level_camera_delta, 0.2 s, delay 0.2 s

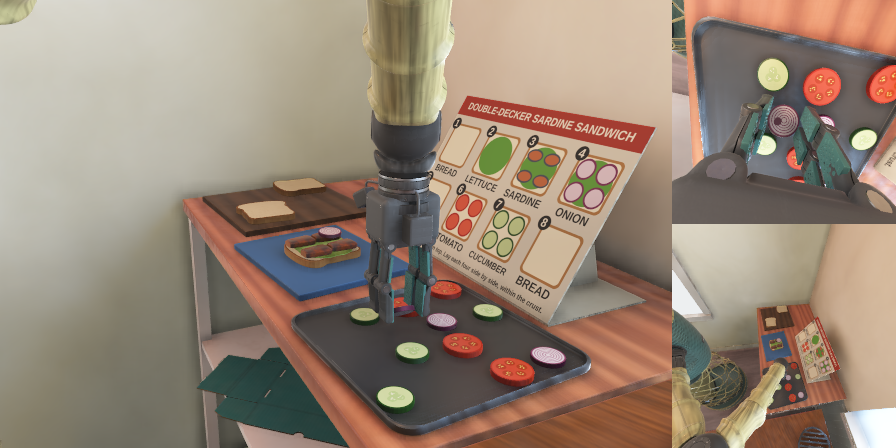R 84 344 720, 0 100 0, 93 0 38, 39. Base. Camera 394, 0 32 95, 100 0 0

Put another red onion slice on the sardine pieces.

R461473572500498500497 B500500500
